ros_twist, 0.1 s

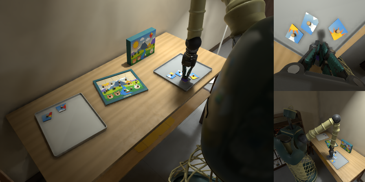R 264 -568 60, 0 0 -100, -99 15 0, 11. Base. Camera 307 462 859, 19 -69 -69, -96 -27 0

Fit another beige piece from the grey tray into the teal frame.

twist: {linear: {x: 0.205, y: 0.040, z: 0.040}, angular: {x: -0.02, y: 0.06, z: 0.78}}
gripper: {position: 0.000}
cmd_vel: {linear: {x: 0.000, y: 0.000}, angular: {z: 0.00}}
